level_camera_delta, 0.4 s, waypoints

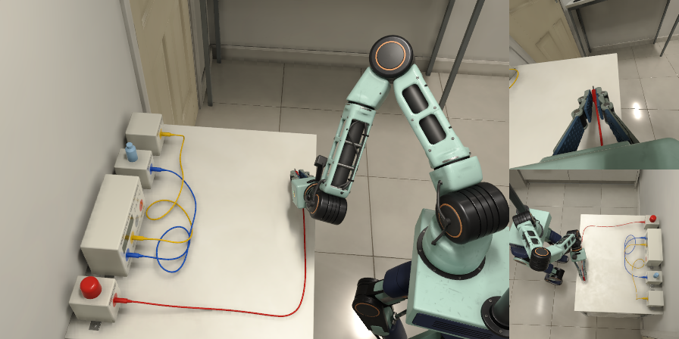R 129 1131 925, -15 58 80, 98 1 18, 10. Base. Camera 1184, 1 77 64, 100 -1 0

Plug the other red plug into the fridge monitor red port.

R383476462500448500495 B500500500
